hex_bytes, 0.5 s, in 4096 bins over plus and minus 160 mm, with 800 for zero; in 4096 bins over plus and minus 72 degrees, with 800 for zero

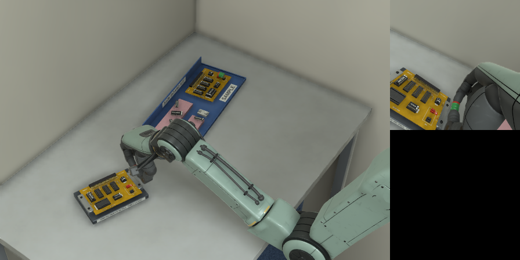R -131 1138 1036, -9 99 7, -54 -11 83, 5, tips 23 38 129, 25 72 131, 8 53 80, -14 50 71. Base. Camera 1193, 0 69 72, 100 -1 0

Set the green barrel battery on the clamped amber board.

94E7388D787E7CA834FFF800800800800800800800800800800800800800800800
